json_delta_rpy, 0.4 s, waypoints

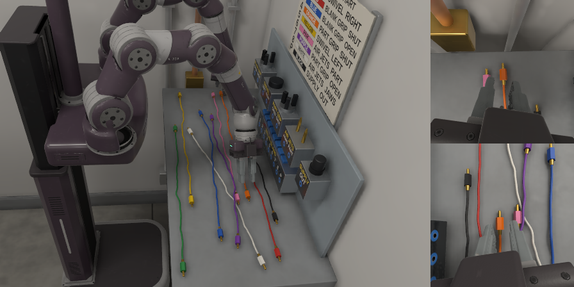R 456 -189 65, 5 -52 -85, -99 -15 3, 24. L 454 334 80, 10 58 -81, 98 -21 -3, 25. Base. Camera 175 -955 888, 16 74 -65, 99 -13 9

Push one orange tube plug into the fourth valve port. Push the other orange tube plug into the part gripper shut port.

{"right": {"position": {"x": 5.1, "y": 4.1, "z": -16.1}, "rotation": {"roll": -1.5, "pitch": -1.4, "yaw": -1.7}}, "left": {"position": {"x": 4.0, "y": 14.5, "z": -25.7}, "rotation": {"roll": 5.5, "pitch": -3.0, "yaw": 4.5}}, "base": {"forward": 0.5, "left": -0.4, "turn_left": -0.1}}
